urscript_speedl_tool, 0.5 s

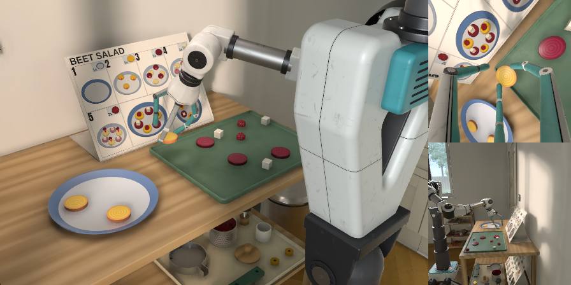R -126 610 1142, -36 89 28, 70 46 -54, 57, tips 0 -34 199, 31 17 199, -31 17 200. Base. Camera 686, 1 49 87, 100 -2 0

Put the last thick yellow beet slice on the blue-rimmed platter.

speedl(in_tool([-0.232, 0.004, -0.016, -0.01, -0.09, -0.16]), a=5)
rq_move(194)
set_thumb([0.000, 0.000, 0.000])
set_index([-0.005, 0.000, 0.000])
set_middle([0.004, 0.000, -0.001])
set_base([0.000, 0.000, 0.000])
